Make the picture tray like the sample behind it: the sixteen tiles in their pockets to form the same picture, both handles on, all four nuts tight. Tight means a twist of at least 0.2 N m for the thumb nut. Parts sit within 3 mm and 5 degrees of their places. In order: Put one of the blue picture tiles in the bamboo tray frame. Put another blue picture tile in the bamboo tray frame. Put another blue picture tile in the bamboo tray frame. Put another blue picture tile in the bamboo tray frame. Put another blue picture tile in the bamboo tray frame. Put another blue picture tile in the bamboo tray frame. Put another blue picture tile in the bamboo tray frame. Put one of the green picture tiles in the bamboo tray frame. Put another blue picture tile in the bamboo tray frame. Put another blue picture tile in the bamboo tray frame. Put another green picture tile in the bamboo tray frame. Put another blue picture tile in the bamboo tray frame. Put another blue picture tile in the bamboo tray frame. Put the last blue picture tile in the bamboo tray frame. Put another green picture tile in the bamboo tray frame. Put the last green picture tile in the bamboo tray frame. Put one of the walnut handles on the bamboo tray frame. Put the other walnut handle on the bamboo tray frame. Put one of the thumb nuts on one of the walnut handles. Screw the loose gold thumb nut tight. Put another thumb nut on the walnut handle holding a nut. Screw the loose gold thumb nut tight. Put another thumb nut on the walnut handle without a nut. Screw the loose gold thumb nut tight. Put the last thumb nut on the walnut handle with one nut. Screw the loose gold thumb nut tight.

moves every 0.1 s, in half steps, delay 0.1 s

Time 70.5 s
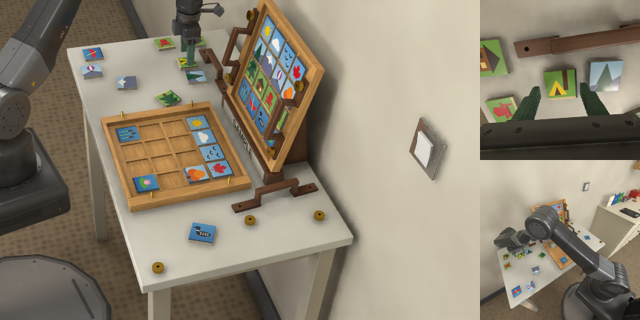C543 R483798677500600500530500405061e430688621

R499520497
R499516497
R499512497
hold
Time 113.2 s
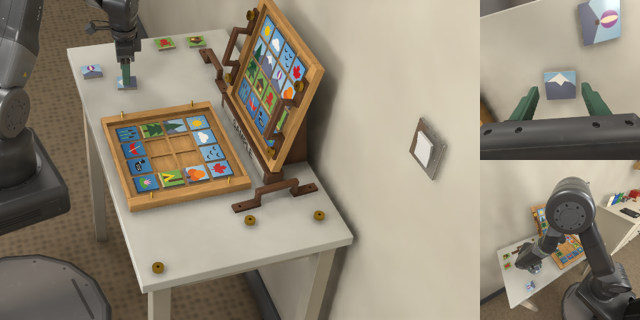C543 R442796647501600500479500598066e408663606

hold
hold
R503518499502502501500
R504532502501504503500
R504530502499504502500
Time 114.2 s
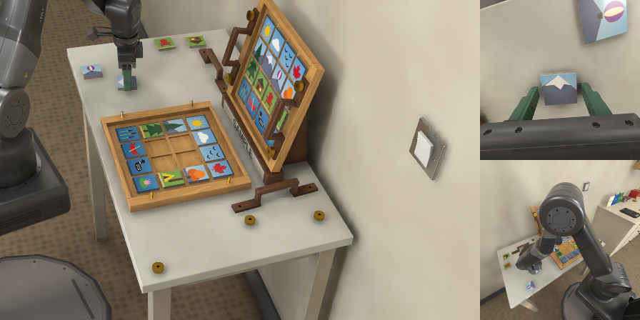C543 R443801648500600500482500598066e410666609

hold
R500504500
hold
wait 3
R500494500
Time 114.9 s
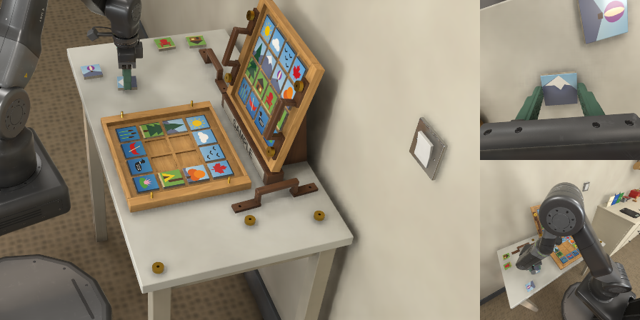C543 R443801648500600500482500598053e410666609

R501482498500502500500
R506470487500514500500
R516464476500528500500
R528466460501550498500
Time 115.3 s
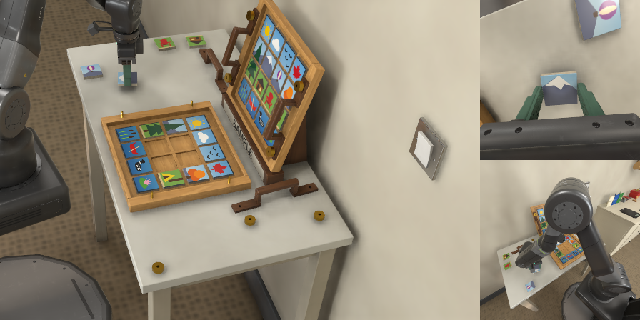C543 R444796646500600500489500599053e409663606

R536472446501570498500
R541484437502578501500
R543494436502580501500
R544498435500580500500
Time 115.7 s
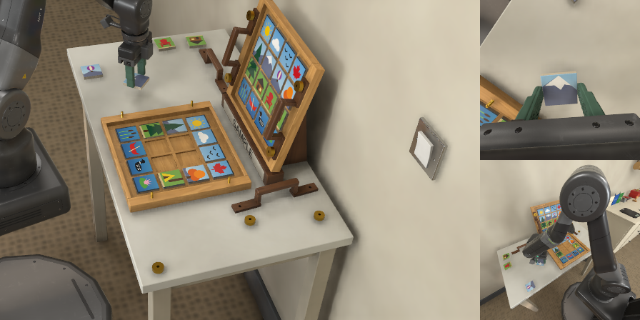C543 R452790634500600502541498591053e412658596

R544500435500580500500
R544504435500580500500
R543504436500580500500
R543504436502582501500
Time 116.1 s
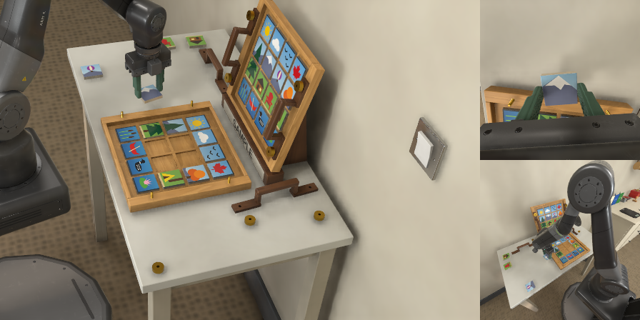C543 R462790620501600502587499550053e417656589

R543504436502582501500
R544504435502580501500
R544502435502580501500
R543502436502580501500
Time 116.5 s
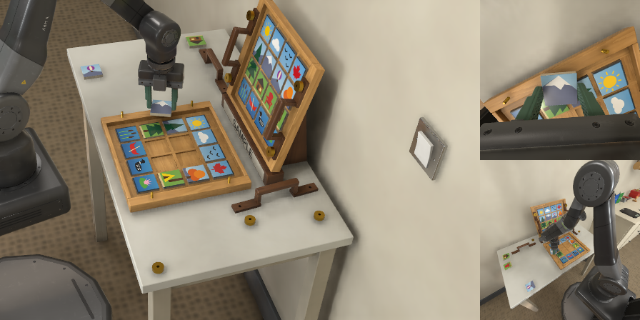C543 R472790605501600504599499489053e423656583

R542504438502580501500
R542508438501580503500
R540512444501580503500
R530518455501576503500
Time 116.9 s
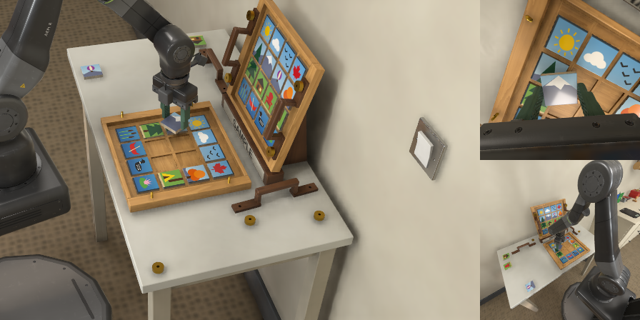C543 R482790592502600504574502433053e429656576

R520522467502570501500
R510522483502548501500
R503522495502526501500
hold
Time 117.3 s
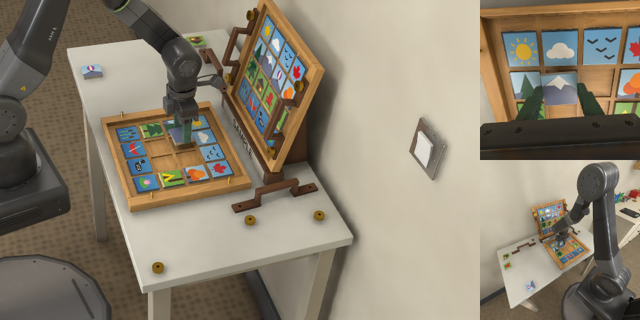C543 R486794586502600505538504407053e435658574

R498506499500502500500
hold
hold
R500512500501500498500
R500522500
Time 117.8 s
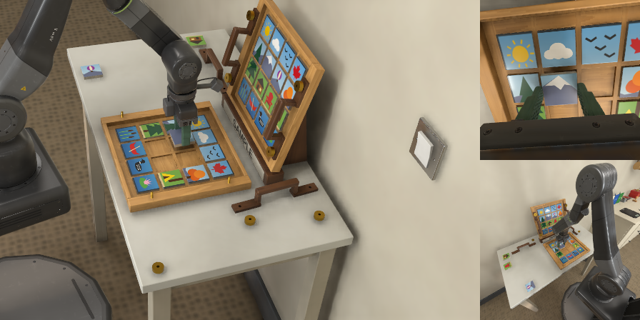C543 R486795586502600505535504406053e436659574

R499518497
R497510496
R496504494
R496504494
